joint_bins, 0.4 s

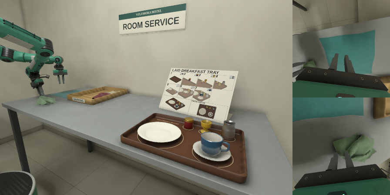R joints 71 -8 -115 70 -103 88 -94, 491 69 39, 0 -41 -91, -1 -91 41, 22. L joints 62 18 -72 64 -117 85 112, 700 125 106, -1 -1 -100, 94 -34 -1, 21. Torso joints 793. Base. Camera -118 -1288 335, 83 49 -25, 51 -86 0

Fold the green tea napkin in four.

137 145 136 159 128 120 137 52 128 128 128 128 128 128 128 48 128 128 128 128
